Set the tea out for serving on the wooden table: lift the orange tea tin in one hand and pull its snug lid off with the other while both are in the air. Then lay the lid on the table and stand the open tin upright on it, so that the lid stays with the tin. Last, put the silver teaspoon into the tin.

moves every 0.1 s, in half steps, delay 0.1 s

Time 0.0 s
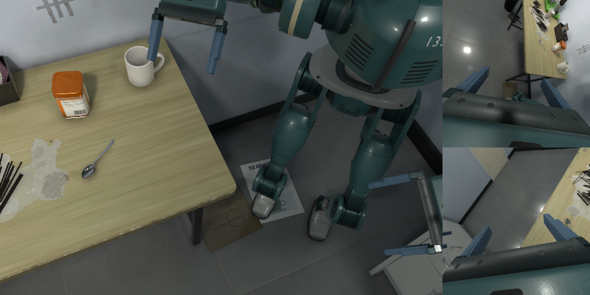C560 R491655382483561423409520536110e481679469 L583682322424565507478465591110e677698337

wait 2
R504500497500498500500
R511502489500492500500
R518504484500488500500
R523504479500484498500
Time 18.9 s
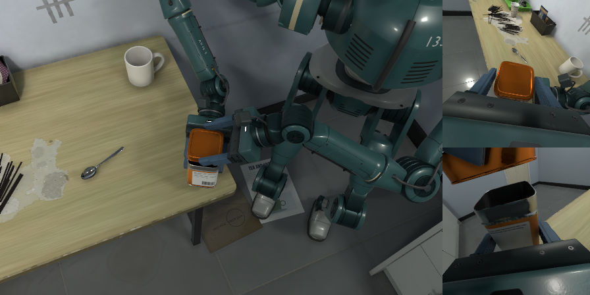C560 R505737371490524403401500510073e479669466 L503708373418556508510500600080e618704354

R475500503500506500500
R455502505500510500500
R435504504500516500500 L504502502
R417506502500520500500 L513510508
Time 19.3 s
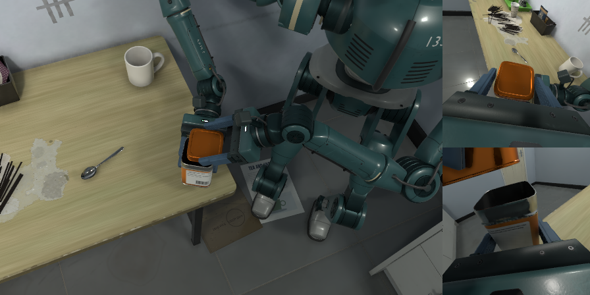C560 R498737372485525404401500516073e479667467 L503708373417556508510500600080e618705354

R407504499498522502500 L521520513
R404502494498524502500 L524536515500502500500
R404500490500524500500 L526556517
R413500489500520500500 L518574516500502500500
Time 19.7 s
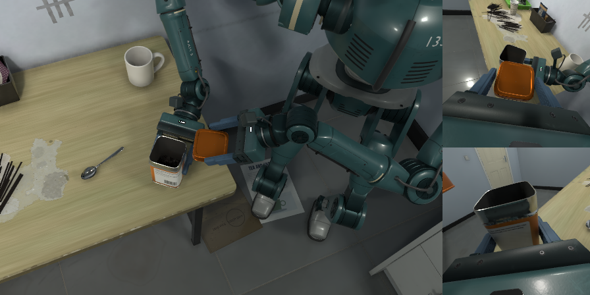C560 R478739371469524408405500532073e479667467 L508714376418556509511500599080e624710355

R427498491500518500500 L506588515
R450498494500514500500 L493594509500502500500
R468496494500508500500 L485596506500504500500
R486498496 L477594503
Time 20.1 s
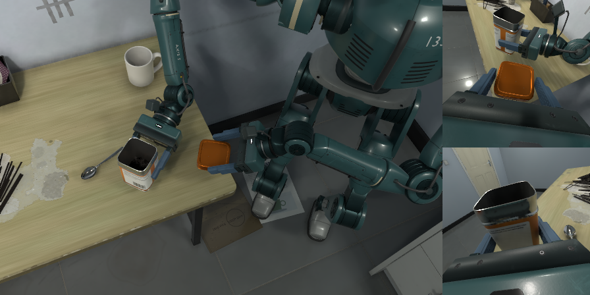C560 R464739369458524412410500543073e478668466 L508733378418556510512500599080e627716360

L474592501500502500500
L474578499
L478564497
L484542498
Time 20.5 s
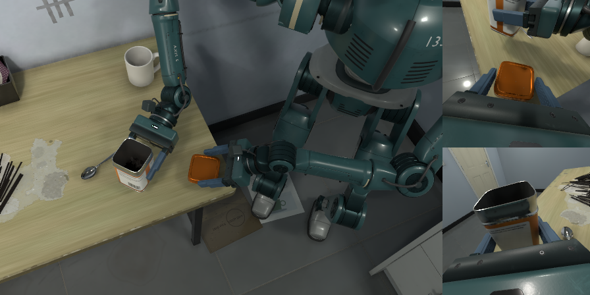C560 R463739369458524413410500543073e478668466 L503750379418556511514500599080e624717364

L490526499
L494512499
hold
hold
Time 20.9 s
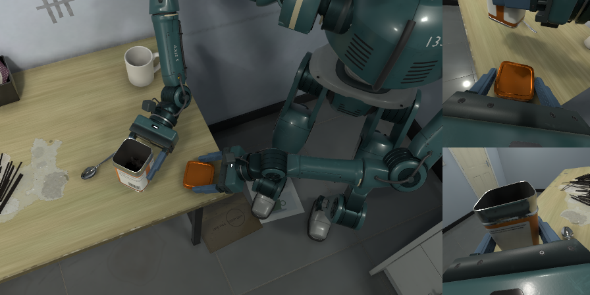C560 R463739369458524413410500543073e478668466 L500757378418556511514500599080e621717367

hold
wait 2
L502502500
L500508500
L500510500
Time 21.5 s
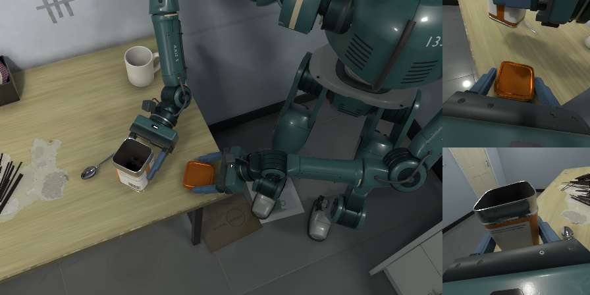C560 R463739369458524413410500543073e478668466 L501757378418556511513500599080e621717367

L500510500
L500510502
L500510502
L500500500
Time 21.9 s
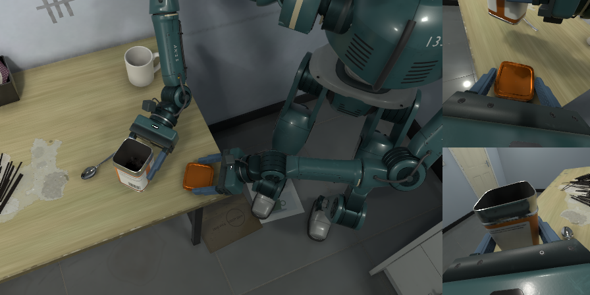C560 R463738369458524413410500543073e478668466 L500759378418556511513501599081e620717368

hold
hold
hold
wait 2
L502500502500500500523
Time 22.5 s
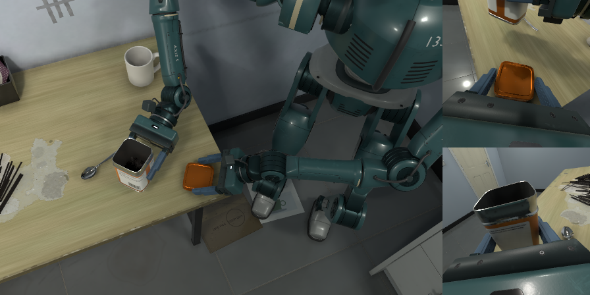C560 R463739369458524413410500543073e478668466 L500759378418556511513500599080e620717367

hold
L500500500
hold
hold
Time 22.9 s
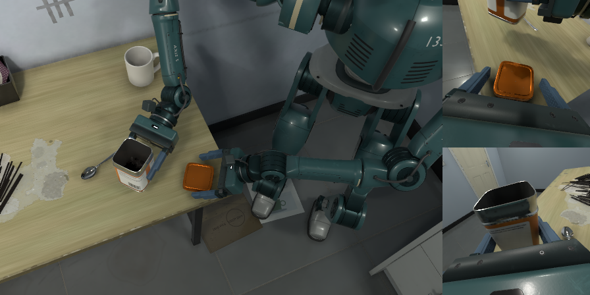C560 R463739369458524413410500543073e478668466 L500759378418556511513500599103e621717367

hold
L502494500
L504478499
L512460497
L527440495
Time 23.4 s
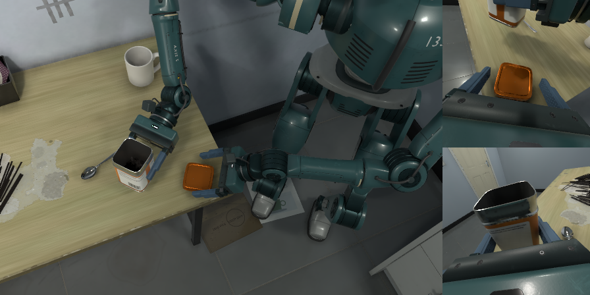C560 R463739369458524413410500543073e478668466 L501755378418556511514500599103e621717367

L531438496
L519464496
L506490501
L500500502
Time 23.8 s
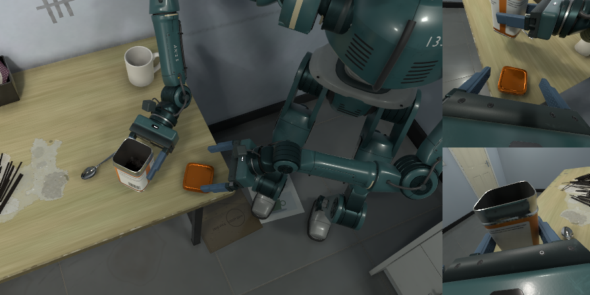C560 R463739369458524413410500543073e478668466 L506746377418556511513500599103e626718363

hold
R504498500 L502498500500500498500
R514498502500496500500 L510494499501500494500
R530498506500492500500 L520488500499498490500
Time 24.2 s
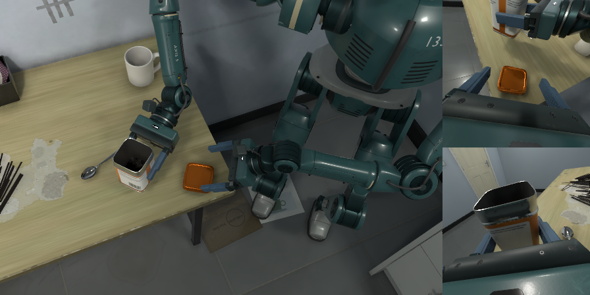C560 R465739369459524412409500542073e478668466 L507745377419558511513500599103e627718362

R549496510500488500500 L536480502498494482500
R569496513500484500500 L550474502499492476500
R589498515500480500500 L562474504500492470500
R599502516500476500500 L568476506498492466500
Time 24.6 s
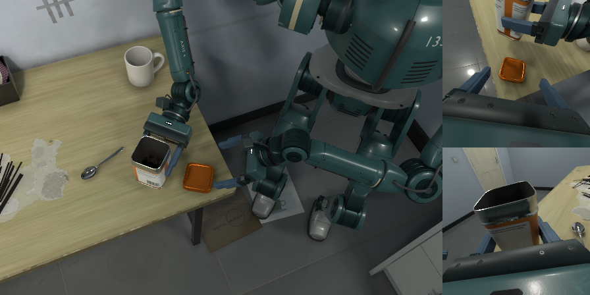C560 R476738371467525409406500534073e479666467 L515741378427568507509499600103e628717360

R599512518500476502500 L573478509498490466500
R591520517498478502500 L575480511498490466500
R577524513498482500500 L575480513500492466500
R555524509500486500500 L573482515500492466500
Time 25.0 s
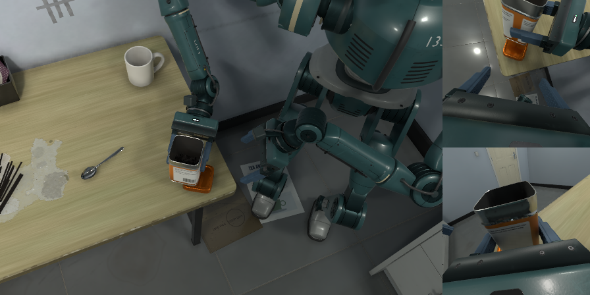C560 R498742375484524404401500516073e479670466 L533736380448586502501499600103e629714355

R534522504500492500500 L567486512498492468500
R518516504500496500500 L557488513499494472500e490476483
L539492509500496480500e493474479
L526496505499498488500e496480483
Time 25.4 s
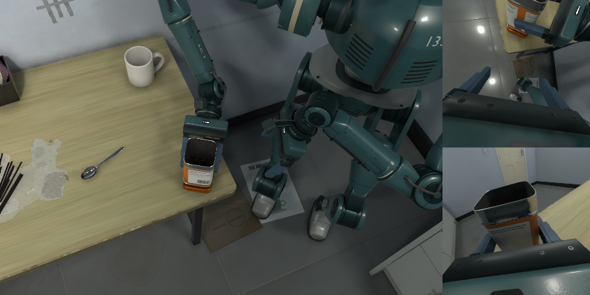C560 R503745376488524404401500512073e479673465 L544733382464593499496499600103e627711353

R500500500
hold
hold
hold
R500502498
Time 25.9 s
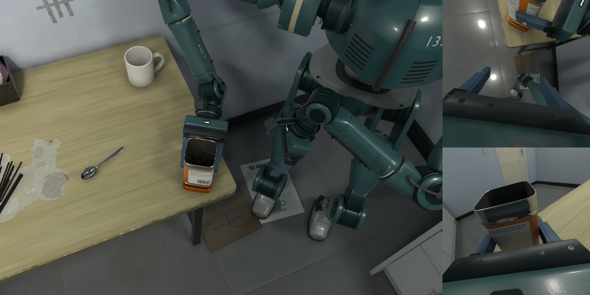C560 R503745376488524404401500512073e479673465 L546733383468595499496500600103e627708351

R502506496
R502510496
R500510498
R500510500
